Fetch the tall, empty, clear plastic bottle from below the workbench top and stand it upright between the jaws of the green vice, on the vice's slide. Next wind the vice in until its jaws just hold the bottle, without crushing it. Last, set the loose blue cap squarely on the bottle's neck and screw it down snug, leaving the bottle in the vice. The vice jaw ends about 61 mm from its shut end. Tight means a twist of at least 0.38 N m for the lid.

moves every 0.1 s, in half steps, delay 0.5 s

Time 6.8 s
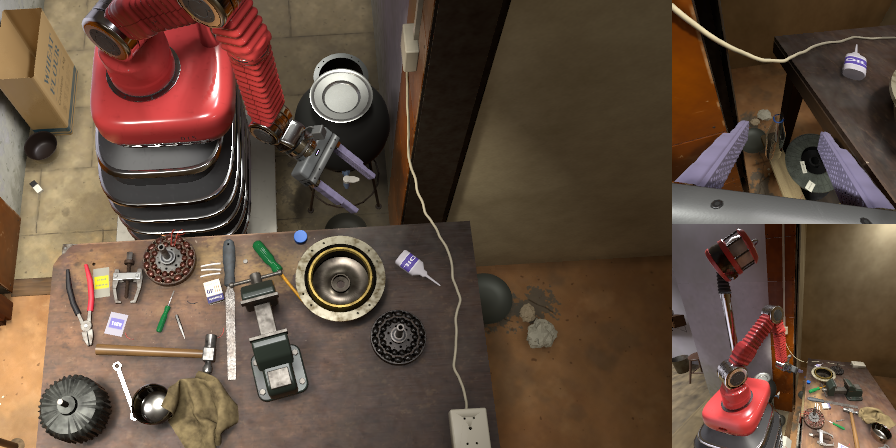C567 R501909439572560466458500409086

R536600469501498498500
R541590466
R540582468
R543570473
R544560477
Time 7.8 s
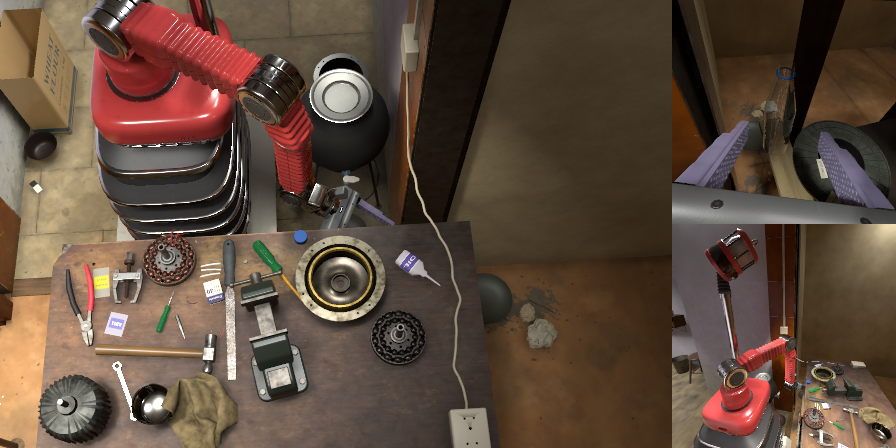C567 R517960429577557471465500406086

hold
hold
hold
hold
R501496498
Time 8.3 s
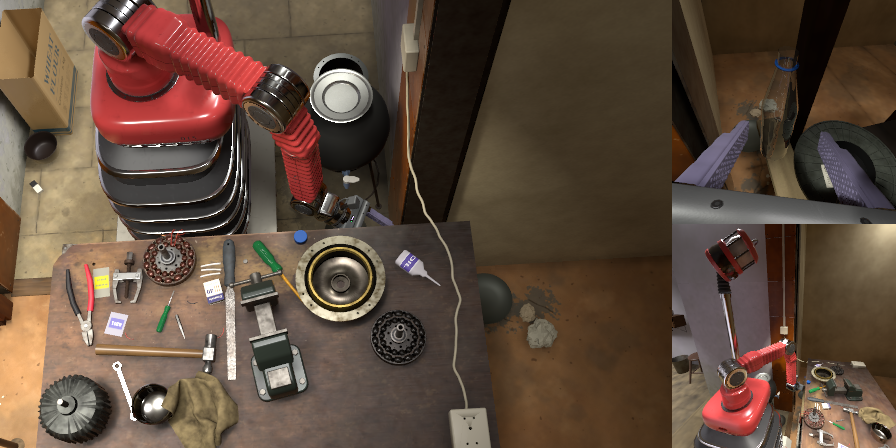C567 R522967427577557471465500406086

hold
hold
R500500500
R509504498
R522510496
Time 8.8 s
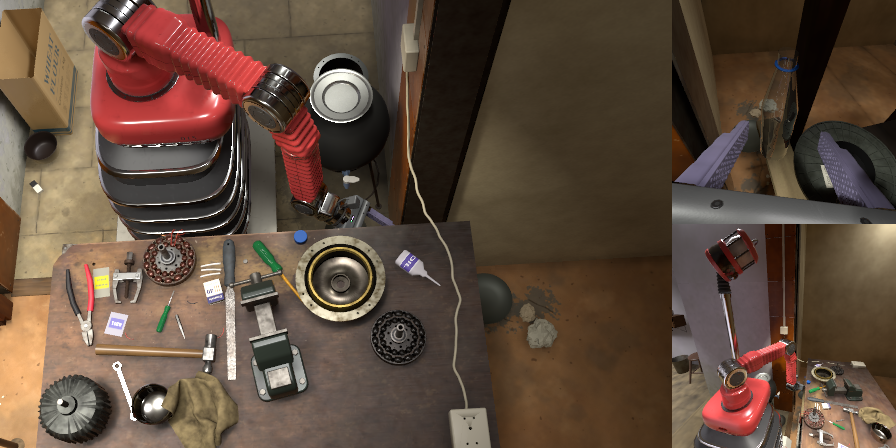C567 R522967427577557471465500406086

R535518493
R546526492
R555532491
R558534487
R554534484
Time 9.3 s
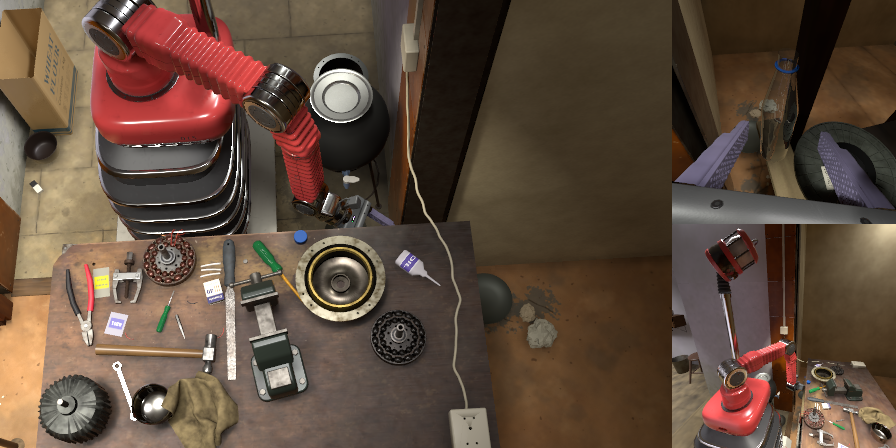C567 R523967427577557471465500406086

R549534483
R542530485
R535526487
R529520487
R522514490
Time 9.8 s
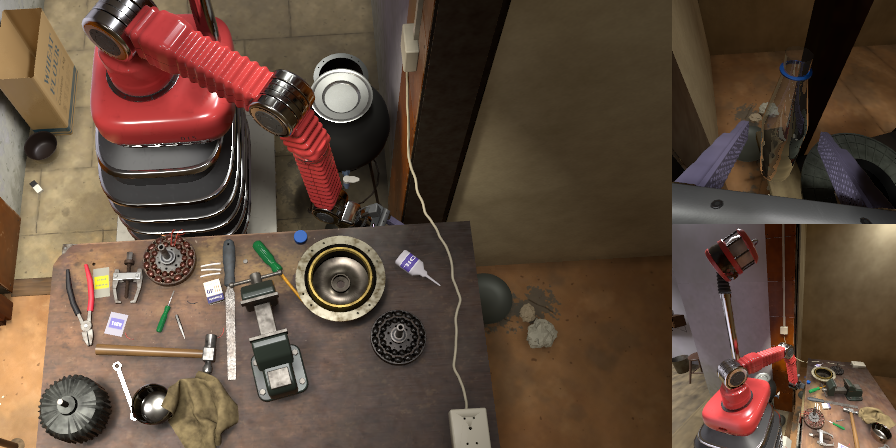C567 R536975424577557471465500406086

R512508495
hold
hold
R501498498500500500497
hold
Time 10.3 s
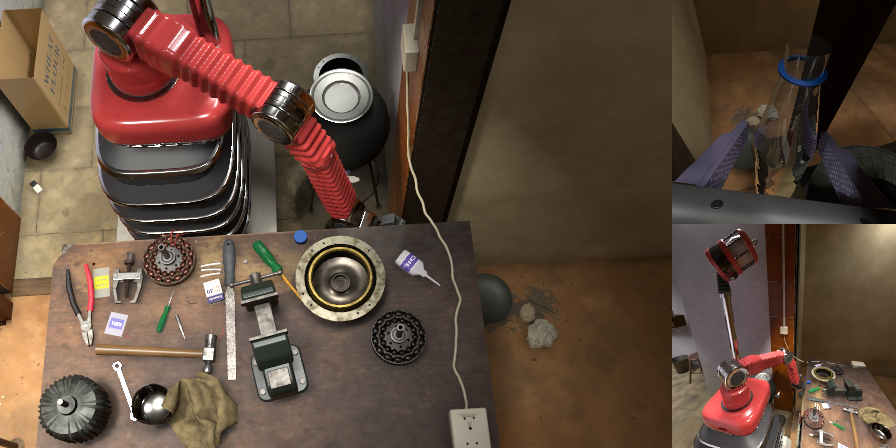C567 R546983420577557471465500406086

hold
hold
R500500500500500500497
hold
R500498500500500500497
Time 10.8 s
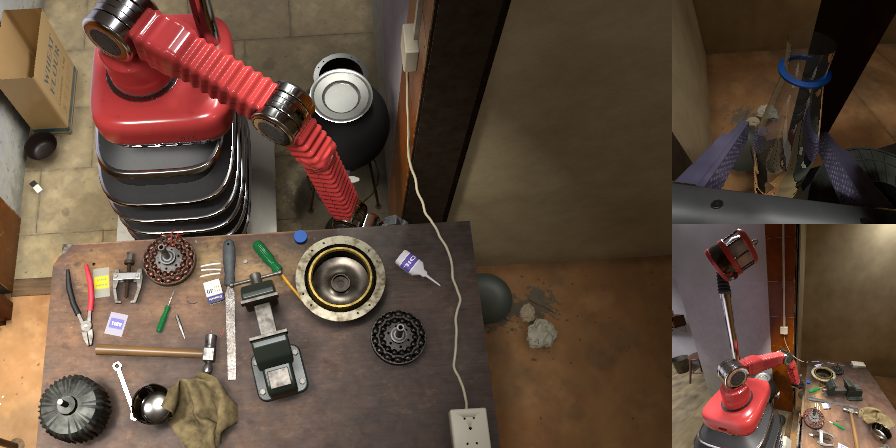C567 R547983420577557471465500406086

R501498498
R501498498500500500497
hold
R499500498502500501497
hold
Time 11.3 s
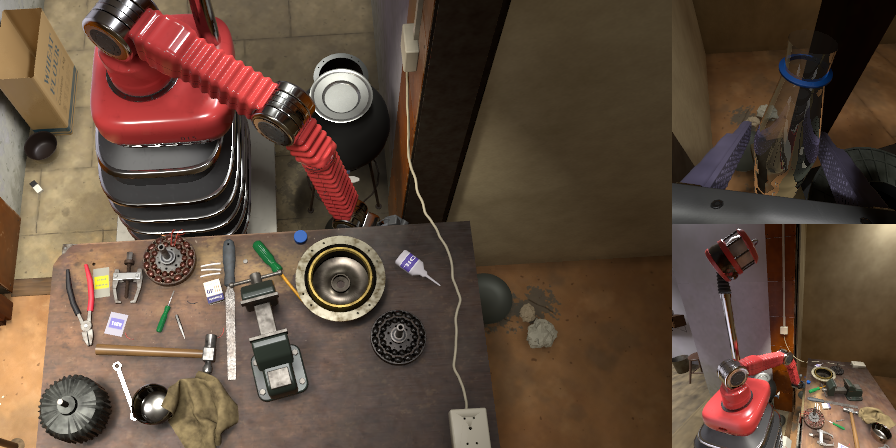C567 R547983420577557471465500406077

R500498500500500500497
hold
R500498500500500500497
hold
R501500498500500500497
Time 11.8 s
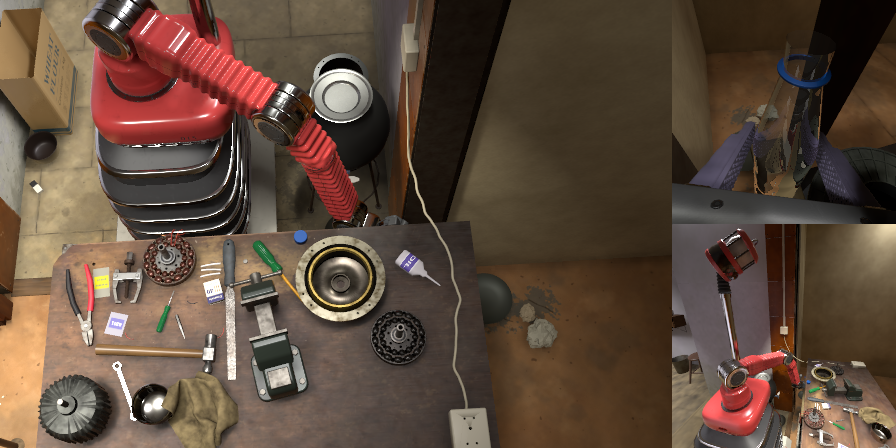C567 R547983420577558471465500406071

hold
R500498500500500500497
R500498500
R501498498500500500497
hold
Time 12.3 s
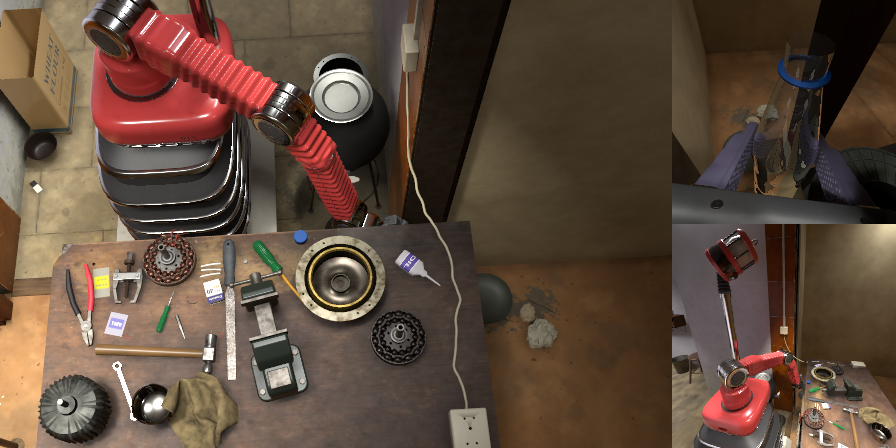C567 R547983420577558471465500406062

R501498498500500500497
hold
hold
R493488502
R484474506500500500497
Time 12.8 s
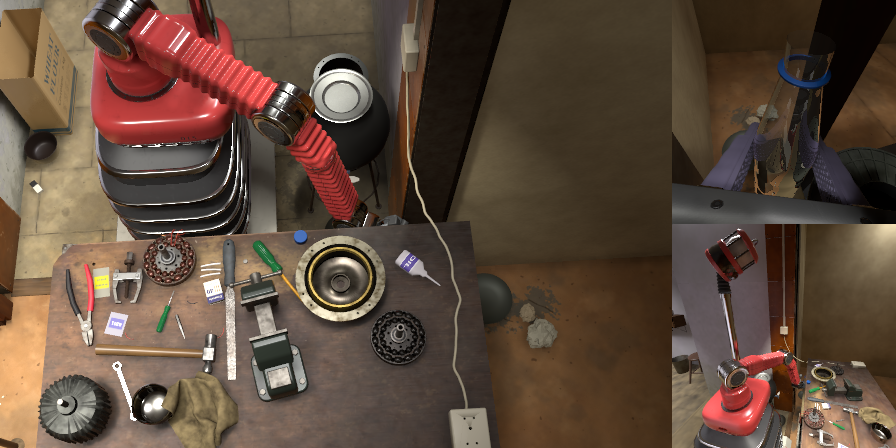C567 R547983420577558471465500406058

R473462509
R463456512
R449450519
R435446525
R421442530
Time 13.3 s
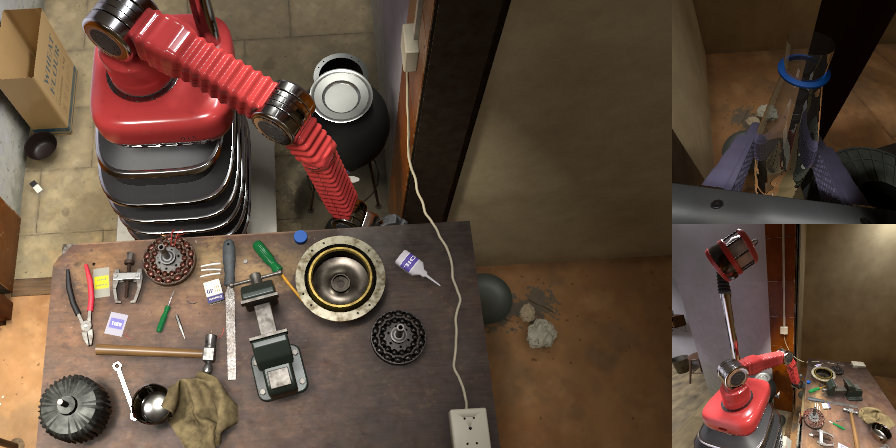C567 R546982421577557471465500406058

R414438532
R414436534502500499500
R414434534
R421424530
R430414526500502500500
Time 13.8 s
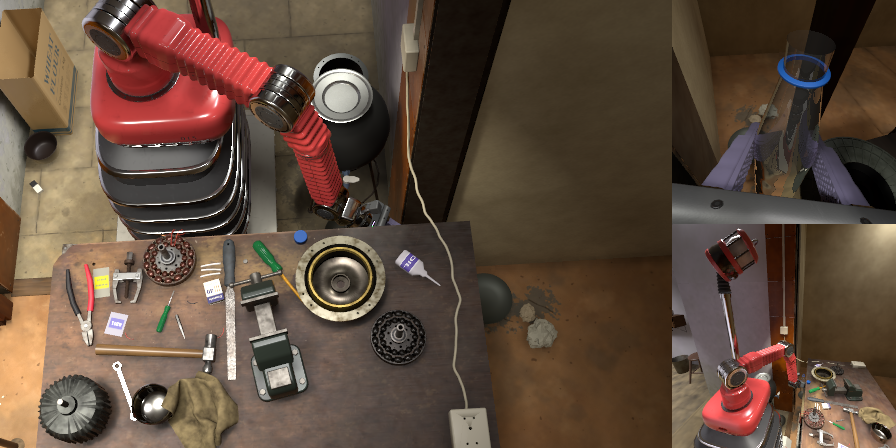C567 R533969426576557471465499406057

R446404520500504500500
R461396514500504500500
R477388508500506500500
R484386504500506500500
R489384503500506500500
